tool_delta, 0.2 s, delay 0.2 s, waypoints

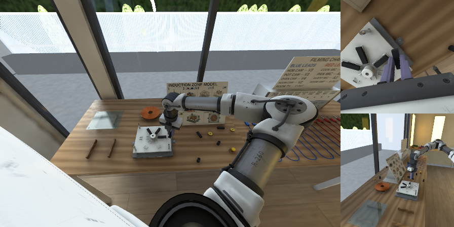R 4 525 403, 1 100 0, 92 -1 -40, 14. Base. Camera 629, 0 68 73, 100 0 0

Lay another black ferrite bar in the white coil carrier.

R435426500500499505486 B500500500
